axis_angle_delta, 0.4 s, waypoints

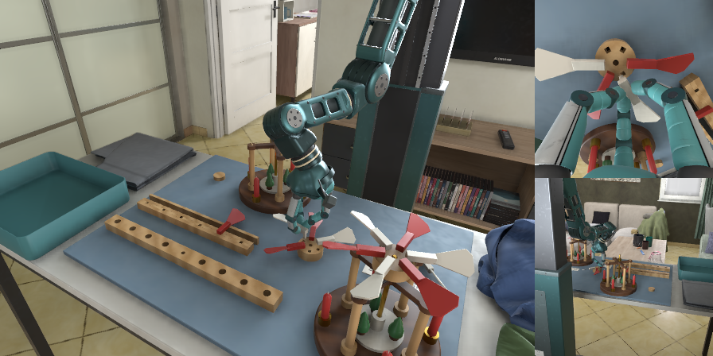R 439 -66 71, 6 -6 -100, 30 -95 8, 4, tips 0 -6 150, 16 10 153, -5 3 151. Base. Camera 1016 179 566, -74 -43 -52, -51 86 1

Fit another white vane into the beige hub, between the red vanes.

position: 0.1 -0.1 -0.3; rotation: -0.10 -0.98 0.16 3.2; gripper: 3.9; thumb: 0.0 2.7 -2.1; index: -4.1 -2.3 -3.6; middle: 3.5 -2.0 -3.6
base: 0.0 0.0 0.0
